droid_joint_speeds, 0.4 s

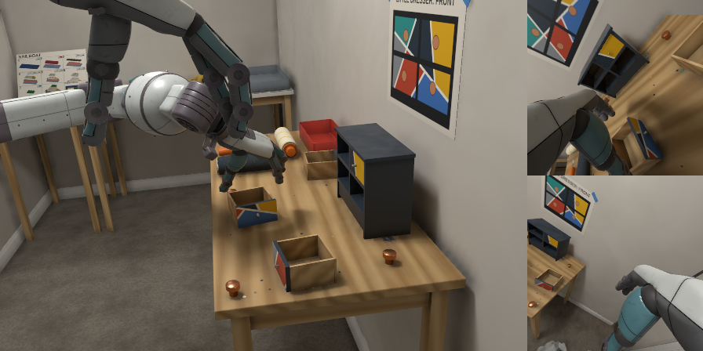R joints 148 57 -72 111 84 -97 52, 688 -250 414, 0 0 -100, 100 0 0, 119, tips 21 -14 152, 30 130 154, 6 130 155. L joints 121 51 -81 108 45 -99 55, 797 303 109, -8 41 -91, -98 -20 0, 114, tips 21 9 153, 30 -125 155, 6 -125 155. Torso joints 275. Base. Camera 749 -716 536, 7 92 -38, 99 -10 -7

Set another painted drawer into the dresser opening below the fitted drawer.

[0.00, 0.00, 0.00, 0.00, 0.00, 0.00, 0.00, 0.00, 0.000, 0.000, 0.000, 0.000, 0.000, 0.000, 0.000, 0.000, 0.000, -0.01, -0.01, 0.00, 0.00, -0.01, -0.01, 0.01, 0.04, 0.000, 0.000, 0.000, 0.000, 0.000, 0.000, 0.000, 0.000, 0.000, 0.000, 0.000, 0.000, 0.000]
